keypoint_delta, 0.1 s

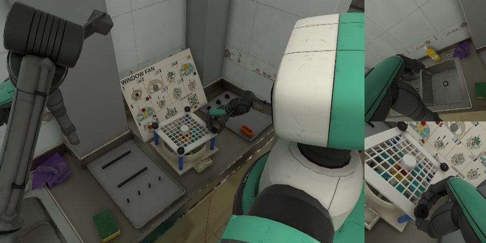R 138 809 814, -1 100 -1, -73 0 69, 20, tips 14 28 124, 24 64 126, 6 63 125, -10 41 57, -21 41 51. L -228 332 340, 0 100 0, 87 0 -49, 96, tips 15 12 123, 21 -106 124, 4 -106 125, -13 -107 122, -28 -104 102. Base. Camera 1719, 0 69 73, 100 -1 0

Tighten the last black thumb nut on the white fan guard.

R499498499479501507521500500t504513496i499492498m500493497r499501499l500501499 L499500499 B500500500
